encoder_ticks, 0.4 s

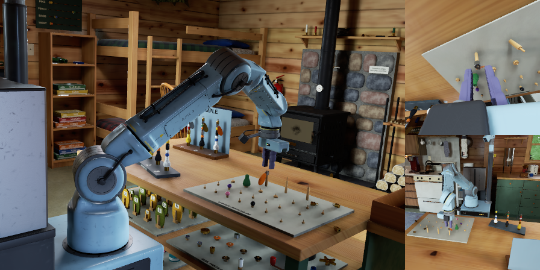R joints 23 48 38 78 -52 77 7, 662 -23 85, -1 0 -100, -17 -99 0, 21. Torso joints 465. Base. Camera -427 -871 432, 67 72 -19, 74 -67 6
2307,2594,2479,2930,1457,2921,2128,21,465,0,0,2048

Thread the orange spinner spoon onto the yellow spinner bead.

2309,2606,2473,2950,1459,2885,2148,21,465,0,0,2048
